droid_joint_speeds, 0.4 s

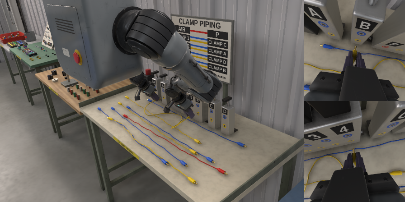R joints 44 -1 -83 64 -36 -64 120, 496 84 66, 48 -3 -87, -7 -100 0, 13. L joints 31 61 -73 91 -13 -31 89, 504 381 66, 57 1 -82, 2 -100 0, 13. Torso joints 629. Base. Camera -384 -806 774, 53 73 -44, 78 -62 -9

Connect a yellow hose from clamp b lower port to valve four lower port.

[0.03, -0.01, -0.03, -0.03, 0.01, 0.06, -0.05, 1.00, 0.02, 0.00, -0.02, -0.04, 0.01, 0.10, -0.08, 1.00, -0.001, 0.000, 0.000, 0.000]
